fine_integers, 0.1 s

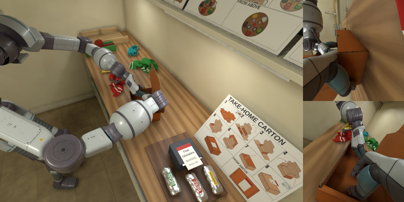R 769 -4 885, -8 6 -99, -13 99 7, 30, tips 20 33 153, 30 83 154, 5 83 155. L 778 152 893, 80 15 -58, -19 98 0, 4, tips 15 -45 150, 29 -69 151, 7 -69 154. Base. Camera 748 -696 1659, 5 71 -70, 100 -6 2
76912,-354,88492,1989,-30549,-982,3000,2009,3272,15312,2954,8300,15440,537,8324,15461,77816,15169,89301,-2062,21763,1006,382,1496,-4466,15039,2883,-6893,15135,658,-6881,15413,0,0,0

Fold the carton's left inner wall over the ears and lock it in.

76919,-450,86313,1941,-30407,-1344,4044,2447,2267,15515,2965,8341,15394,557,8363,15481,78300,15252,87243,-1939,21532,1004,0,2401,-6524,14326,2891,-6366,14947,678,-5968,14989,-4,4,2
